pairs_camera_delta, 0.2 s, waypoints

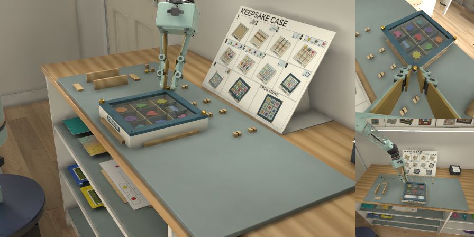R -26 -114 1355, -14 99 -7, -96 -11 26, 22. Base. Camera 546, 0 -91 -43

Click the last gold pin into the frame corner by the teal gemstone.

position x=+0 y=-14 z=-7 rotation rx=+0.0 ry=+0.0 rz=-0.1 grip=+3 | base forward=+0 left=+0 turn_left=+0.0
